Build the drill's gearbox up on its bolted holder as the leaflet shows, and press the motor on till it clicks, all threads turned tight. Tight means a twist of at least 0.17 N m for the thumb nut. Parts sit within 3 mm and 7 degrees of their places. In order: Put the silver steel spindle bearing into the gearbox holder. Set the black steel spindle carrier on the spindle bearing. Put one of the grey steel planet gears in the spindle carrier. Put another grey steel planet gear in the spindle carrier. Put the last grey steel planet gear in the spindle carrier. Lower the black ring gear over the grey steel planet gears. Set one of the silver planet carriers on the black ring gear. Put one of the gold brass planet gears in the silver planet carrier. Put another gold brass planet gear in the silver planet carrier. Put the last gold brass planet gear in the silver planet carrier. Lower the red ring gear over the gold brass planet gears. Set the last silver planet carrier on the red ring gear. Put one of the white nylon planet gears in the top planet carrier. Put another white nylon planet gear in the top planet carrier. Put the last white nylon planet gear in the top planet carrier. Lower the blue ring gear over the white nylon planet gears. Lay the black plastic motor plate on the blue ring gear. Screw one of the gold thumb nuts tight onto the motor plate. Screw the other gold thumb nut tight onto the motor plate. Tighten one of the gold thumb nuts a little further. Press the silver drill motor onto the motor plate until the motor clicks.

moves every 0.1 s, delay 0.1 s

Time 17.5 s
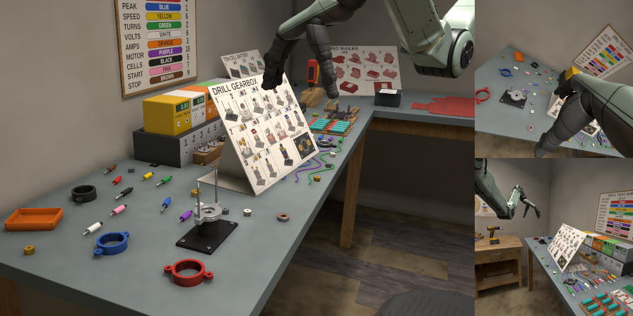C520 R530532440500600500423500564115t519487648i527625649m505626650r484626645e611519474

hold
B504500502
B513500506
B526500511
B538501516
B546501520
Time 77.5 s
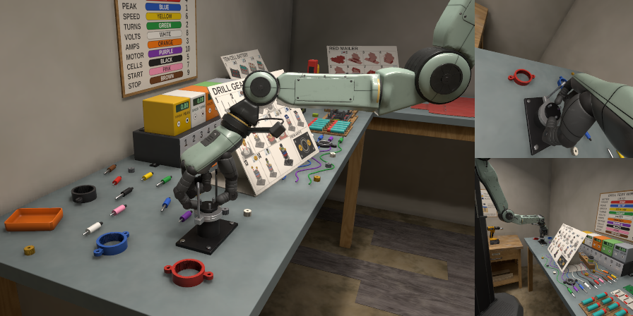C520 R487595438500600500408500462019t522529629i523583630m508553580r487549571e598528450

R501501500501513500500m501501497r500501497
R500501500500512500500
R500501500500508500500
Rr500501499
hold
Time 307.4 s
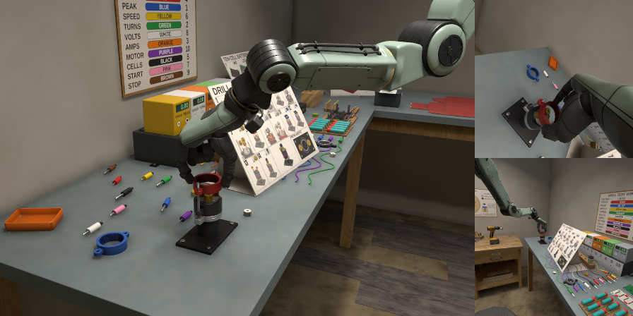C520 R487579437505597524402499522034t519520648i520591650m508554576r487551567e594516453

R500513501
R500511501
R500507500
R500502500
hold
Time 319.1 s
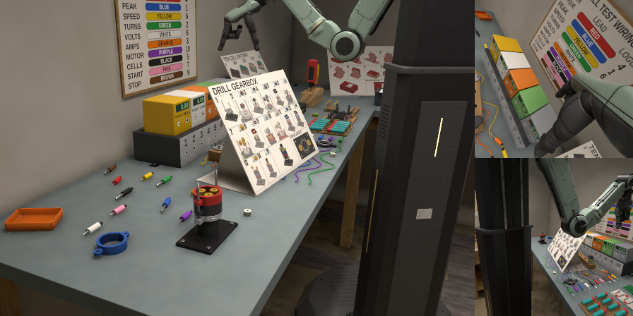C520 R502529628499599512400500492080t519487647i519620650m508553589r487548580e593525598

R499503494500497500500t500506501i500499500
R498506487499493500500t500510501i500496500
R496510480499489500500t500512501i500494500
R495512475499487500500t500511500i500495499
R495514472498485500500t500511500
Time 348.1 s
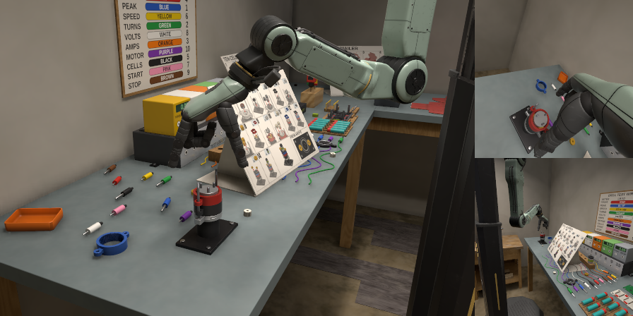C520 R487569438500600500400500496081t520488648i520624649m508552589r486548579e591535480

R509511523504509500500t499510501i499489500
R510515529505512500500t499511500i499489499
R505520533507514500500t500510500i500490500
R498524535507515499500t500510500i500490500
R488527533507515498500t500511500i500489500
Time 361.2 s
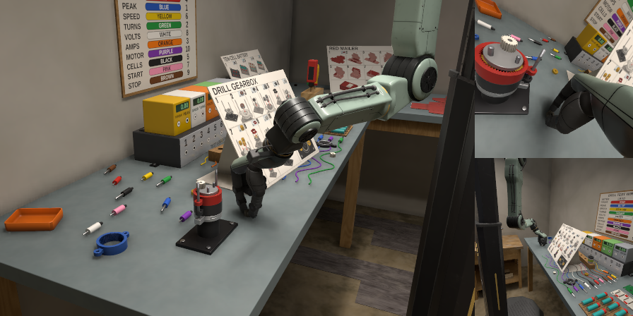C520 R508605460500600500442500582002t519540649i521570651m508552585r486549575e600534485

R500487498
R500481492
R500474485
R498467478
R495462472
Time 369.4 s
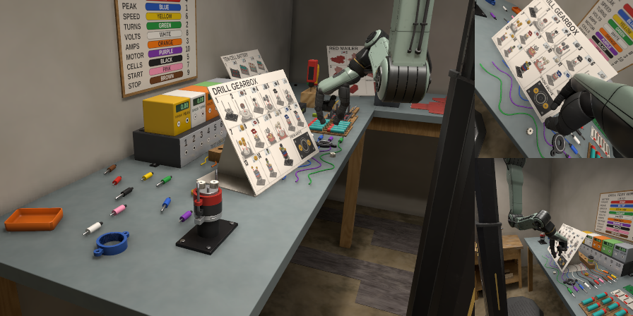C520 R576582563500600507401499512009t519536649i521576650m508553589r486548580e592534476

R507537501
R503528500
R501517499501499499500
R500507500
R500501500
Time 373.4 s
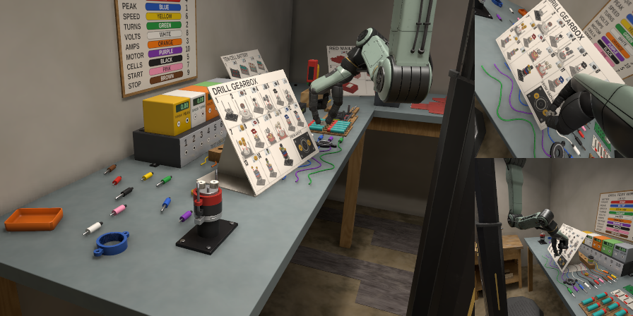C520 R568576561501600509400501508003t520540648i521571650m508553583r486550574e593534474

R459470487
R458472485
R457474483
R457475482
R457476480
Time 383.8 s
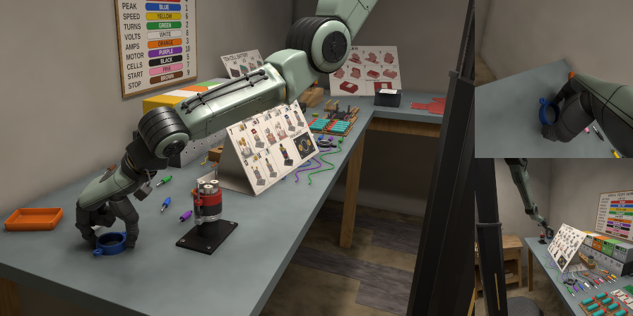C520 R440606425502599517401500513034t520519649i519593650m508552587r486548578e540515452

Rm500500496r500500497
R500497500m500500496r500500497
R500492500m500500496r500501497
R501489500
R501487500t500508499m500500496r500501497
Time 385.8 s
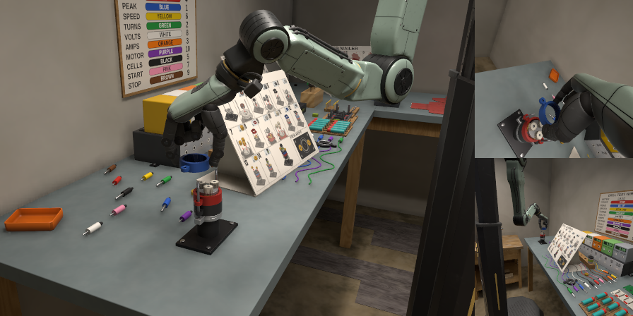C520 R484567436500599517400499508034t519520648i520592650m508554576r486552567e584534475

R508511502
R504507501500500499500
hold
hold
R499503500500502500500
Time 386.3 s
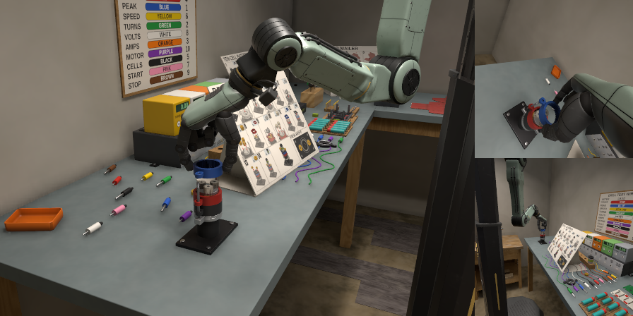C520 R487570437501598517400500508034t519520648i520592650m508554576r486552567e586534476

R498508501500503500500
R499509501500502500500
R500507500
R500506500
R500505500
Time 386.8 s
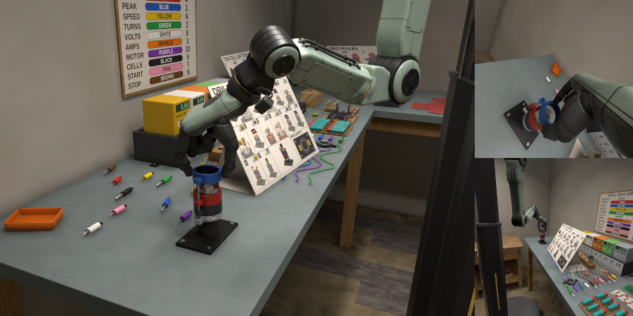C520 R487574437502598517401500511034t519520648i520592650m508554576r486552567e586534476

R500503500
Rt502508499
hold
hold
R500504500
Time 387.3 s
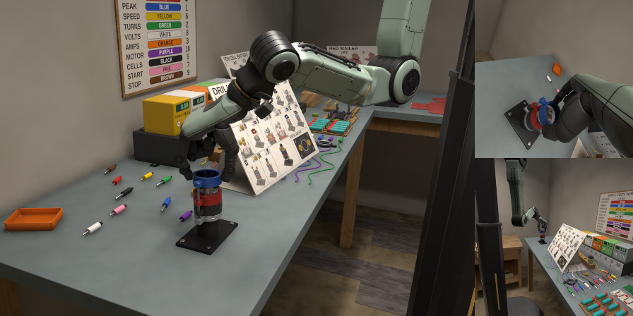C520 R487576437502598517401500511034t520520648i520592650m508554576r486552567e586534476

R500509500
R500510500
R500509500
R500505500
hold
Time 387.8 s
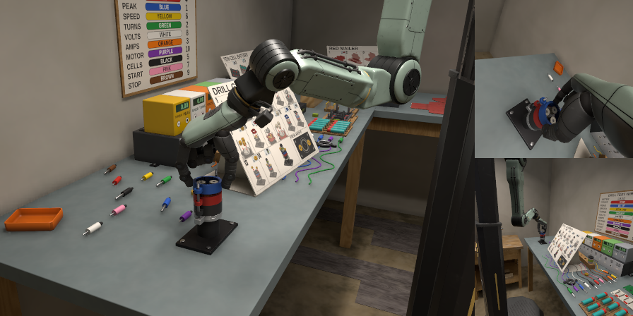C520 R487580437502598517401500511034t520520648i520592650m508554576r486552567e587534477

hold
Rt500504500i500496500
Rt499500500i500499500
Rt500499500i500501500
R500500500
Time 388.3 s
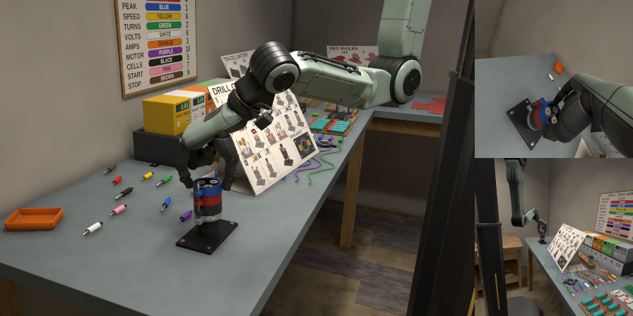C520 R487580437502598517401500511035t520519649i520593650m508554576r486552567e587534477

Rt500499500i500501500
Rt500499500i500501500
Rt500495500i500505500m500500501r500500501
Rt500495500i500506500m500499506r500498505
Rm500498509r500499506
Ri500502500m500498509r500499506
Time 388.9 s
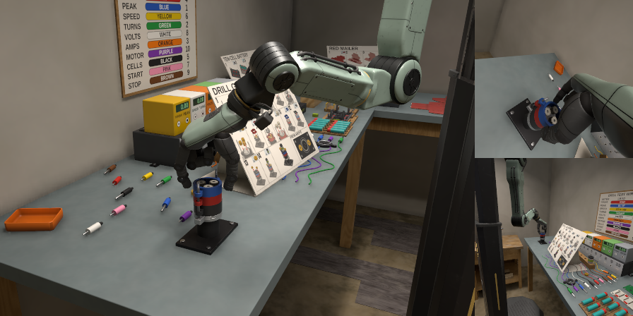C520 R487580437502598517401500511043t519514649i520599650m508553579r486551570e587534477

Rm500500507r500499506
Rm500501505r500498505
R500496500r500498505
R500489500
R500484500
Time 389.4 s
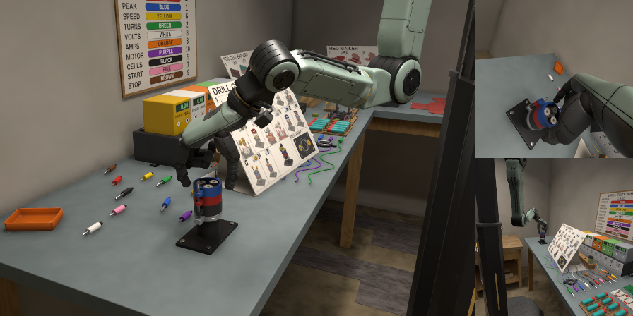C520 R487579437502598517401500511044t520513649i520599650m508553589r486549579e587534476

R500482500
R500483501
R500483500
R500487500
hold
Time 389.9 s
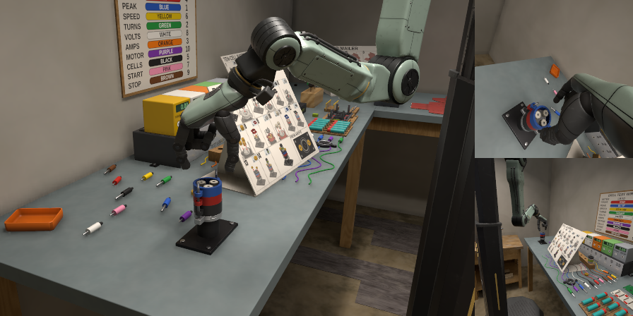C520 R487569437501599517401500511044t520513649i520599650m508553589r486548580e585534475

hold
hold
B497500496
B489500484
R501499500 B480501470
R502498501 B475501461
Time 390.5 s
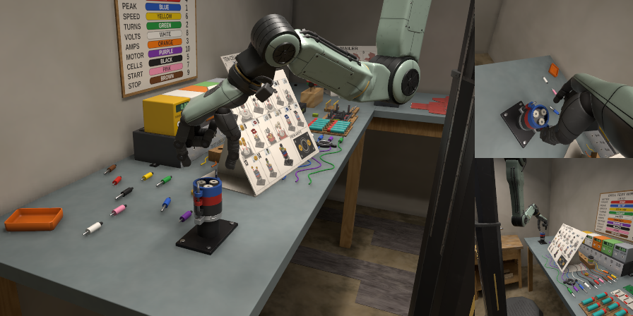C520 R487569439502598517401500513044t520513649i520599650m508553589r486548580e587534476

B475501464
B481500473
hold
R497502499
hold
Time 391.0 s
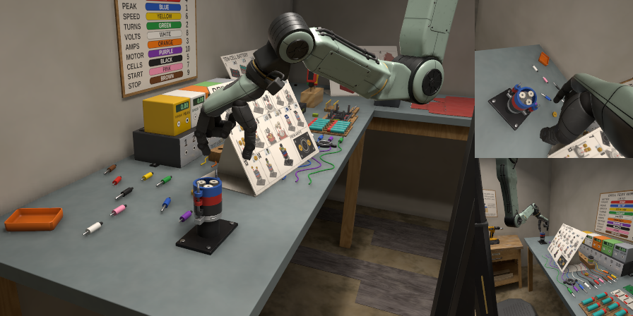C520 R496568451503599517403499523044t520513649i520599650m508553589r486548580e597534476

hold
hold
hold
hold
R498501500
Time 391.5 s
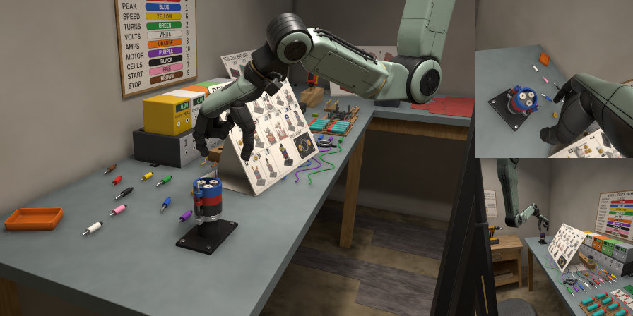C520 R495569451504598517403500523044t520513649i520599650m508553589r486548580e597534476

hold
hold
hold
Rt500497501i500504501
Rt500489501i500512501
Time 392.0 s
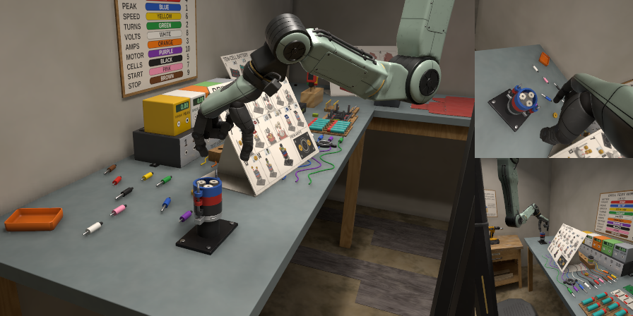C520 R495569451504598517403500523044t520513649i520599650m508553589r486548580e597534476

Rt500481500i500520499
Rt500479499i500520498
Rt500485498i500514498
hold
hold
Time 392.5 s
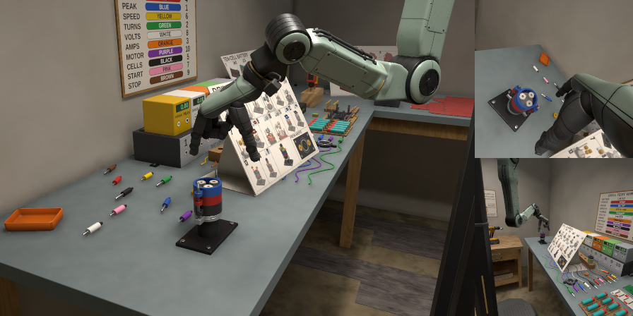C520 R495569451504598517403500523081t519488648i519625648m508553589r486548580e597534476

hold
R501490502t500502501i500498501
R502478505t500505501i500495501
R505471514t500509501i500492501
R509468524t500511500i500490500
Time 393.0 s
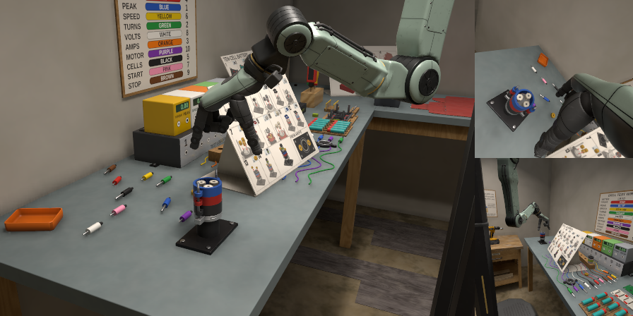C520 R495564452504599517403499523079t520489648i520621650m508553589r486548580e597534476

R514470533t500509500i500490500
R517475539t500507499i500490500
R518480544t500504499i500490499
R520485545t500507500i500489493
R520489545t500509499i501489487
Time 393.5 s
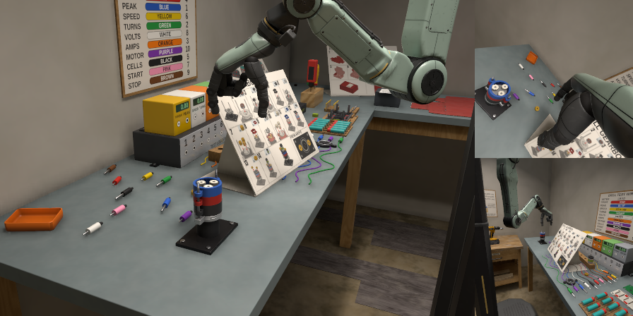C520 R504548473503599516403500523055t520503649i520603649m508553589r486548580e605535480

R521492546501499500500t500510495i500495492
R521495544t500510488i500498494
R520497541500499500500t501507495i500498499
R519498538500498500500t500497503i500500499
R519499536501498499500t500499500i500500499
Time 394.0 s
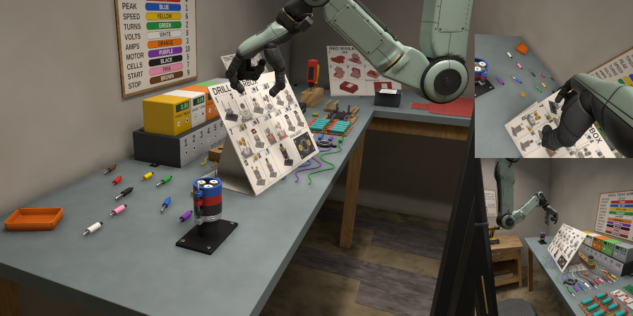C520 R515545498503599515402499521037t520517641i520593638m508553589r486548580e617534479

R518500534501498499500t499502496i500501500
R518502533500498500500t499507494i500497500m500500499r500500498
R518503533500498500500t499501496i500500499m500499500r501500500
R518503532500498500500t500500499i500499500
R518504532500497500500t500501500i500498499m500500499r500500499
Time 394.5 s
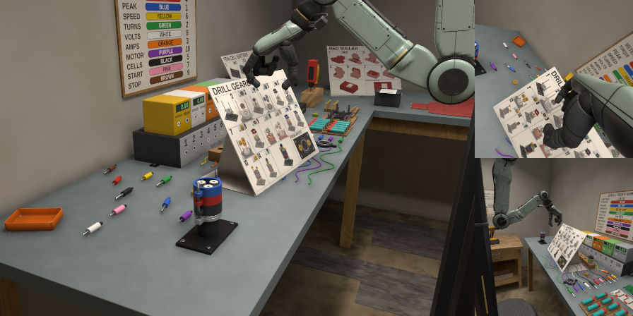C520 R525545517502599515401500516034t519519638i520593637m508552589r487548579e619533473

R519505532500497500500t501500497i500501499m500500501r500500501
R519505531500497499500t500501499i500499499m499500500r499500500
R519506531500496499500t501499497i500502500m500500501r500500501
R519507532500495500500
R522509534499494499500
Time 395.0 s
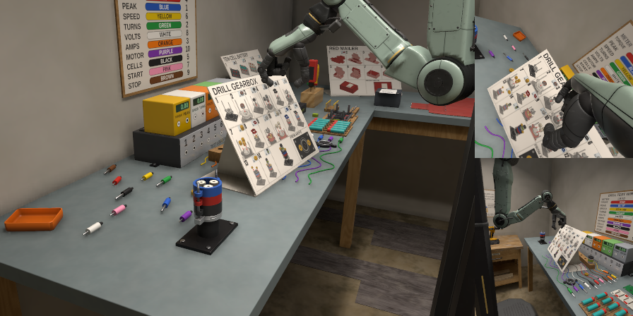C520 R536548534500599514400499508034t520519636i521593637m508552589r487548579e612534471

R523510536499494499500
R524512537499493499500
R527514539499491499500
R528516540498490499500
R528518540498489499500
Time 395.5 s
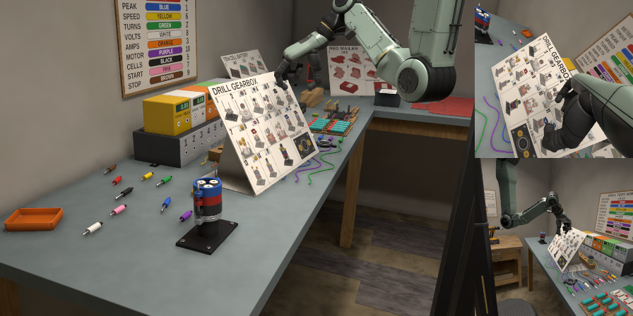C520 R548554553498599511400499495035t521519635i521593637m508552590r487548580e606535480

R528520539498488499500
R527521537498488498500
R527524536498488498500
R527527535498487498500
R525528532498487498500
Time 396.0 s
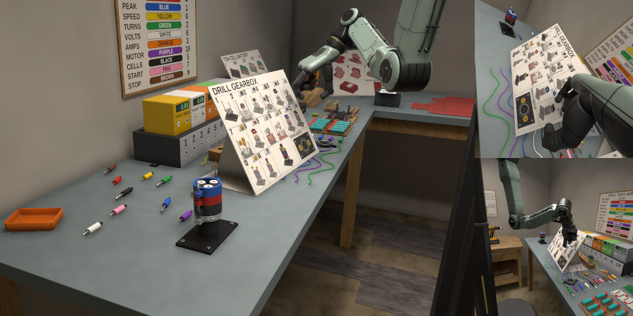C520 R563566574497600506404499472035t521519635i521593637m508552590r487548580e603532502

R522529528498487498500
R519531524499488498500
R516532520499490498500
R514533517499491498500
R512535513500493498500
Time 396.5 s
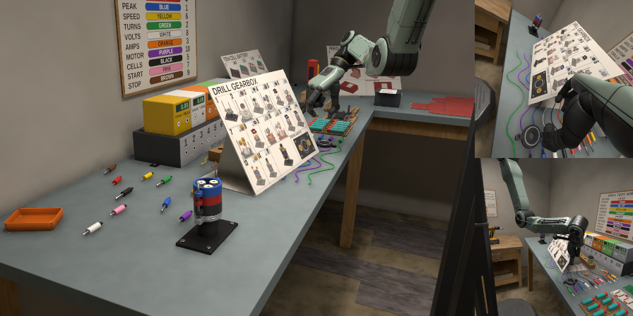C520 R575583589498600501413499450035t521519635i521593637m508552590r487548580e604526523

R509537510500495499500
R506533506500497499500
R503525503501498499500
R501515501
hold
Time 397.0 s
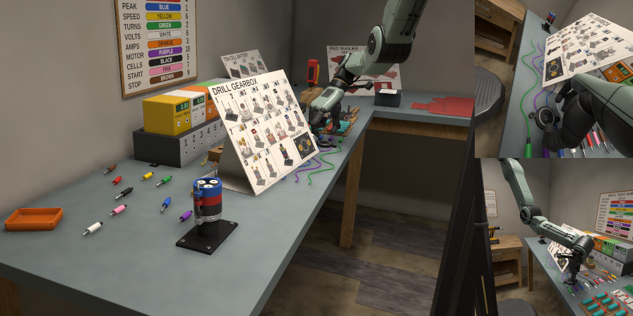C520 R580603594500600499419499442035t521519635i521593637m508552590r487548580e604519535

R499500499
hold
hold
R500501500500502500500
R500502500500504500500
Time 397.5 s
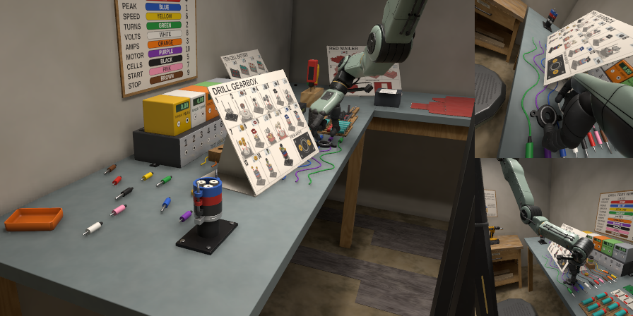C520 R579603594500600500419500442035t521519635i521593637m508552590r487548580e604519535

R500502500500505500500
R499502499500506500500
R499505499500505500500
R500509499500503500500
R500512500
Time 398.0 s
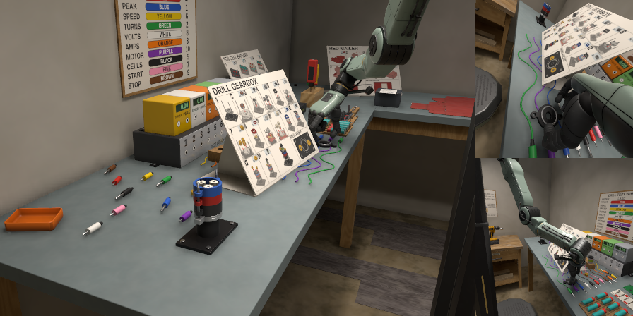C520 R579605594500600500414500450035t521519635i521593637m508552590r487548580e605520533

R500512500
R500508500
hold
hold
Ri500500499
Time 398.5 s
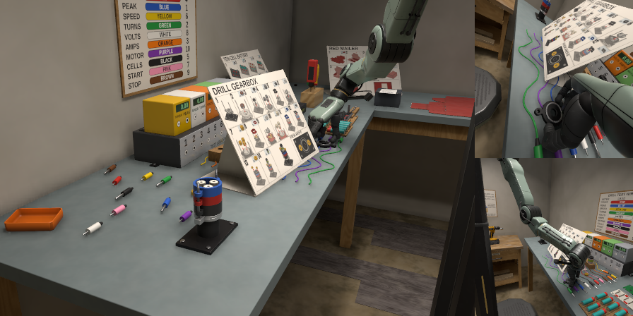C520 R579609594500600500413500450035t521519635i521593637m508552590r487548580e605519535

Rt501504494i501497494
Rt501505494i501495494
Rt501505495
Rt501504498i501496499
Rt499500502i500498500m500500499
R500500500t499502502i501495499m500500496r500500497
